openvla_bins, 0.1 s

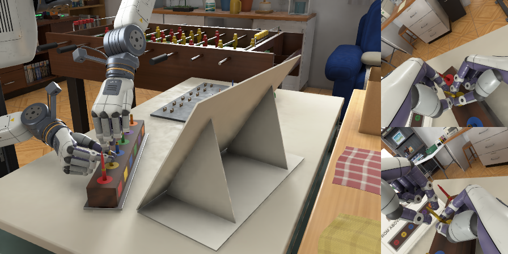R -179 66 797, 96 26 7, -4 40 -92, 0, tips 15 37 124, 16 54 126, 7 44 66, -10 42 59, -22 41 53. L -175 34 783, 0 92 39, 16 -39 91, 3, tips 15 -34 124, 16 -61 125, 7 -44 74, -10 -40 66, -21 -39 60. Base. Camera 448, 0 -92 -40

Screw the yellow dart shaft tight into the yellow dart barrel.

128 128 128 128 128 128 1 128 129 128 128 127 128 128 128 129 128 128 128 128 128 128 127 128 128 128 117 124 9 128 128 128 128 128 128 128 128 128 128 128 128 128 128 128 128 128 128
